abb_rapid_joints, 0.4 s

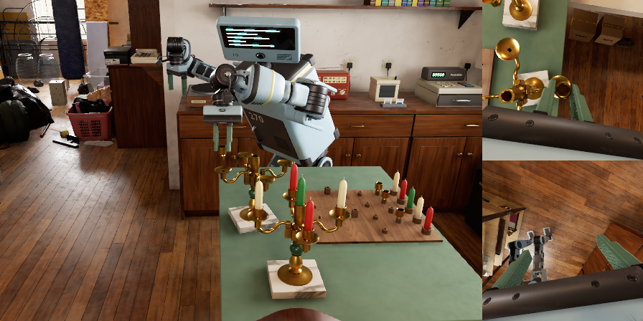R joints 157 83 -91 127 -63 116 -130, 320 -388 234, 0 0 -100, 0 -100 0, 110. L joints -37 138 83 66 77 -97 -113, 658 425 258, 28 34 -90, 74 -67 -3, 24. Torso joints 365. Base. Camera 1362 1376 702, -58 -72 -38, -78 63 1
T_ROB_R: MoveAbsJ [157.5,83.4,-90.7,127.3,-62.6,115.5,-129.8], vmax, fine, tool0;
T_ROB_R: g_MoveTo 110.0;
T_ROB_L: MoveAbsJ [-36.6,138.5,83.0,65.7,77.0,-97.2,-112.8], vmax, fine, tool0;
T_ROB_L: g_MoveTo 24.4;
Set_torso [365.5];
Set_base [0.0,0.0,0.0];

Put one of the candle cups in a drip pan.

T_ROB_L: MoveAbsJ [-38.1,136.9,82.1,68.6,76.8,-95.3,-110.7], vmax, fine, tool0;
T_ROB_L: g_MoveTo 0.4;
Set_base [-0.1,0.0,0.0];
